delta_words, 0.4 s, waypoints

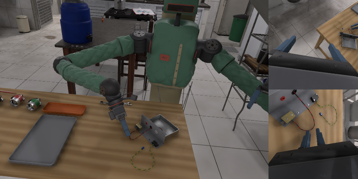R 7 594 627, 41 76 -50, 8 -57 -81, 19. L 480 379 529, -57 65 -51, -61 9 79, 110. Camera 621, 3 51 86, 100 -6 0

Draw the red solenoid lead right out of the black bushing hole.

R up 4 away 3 ccw 1 tipleft 1 L right 0 tipaway 0
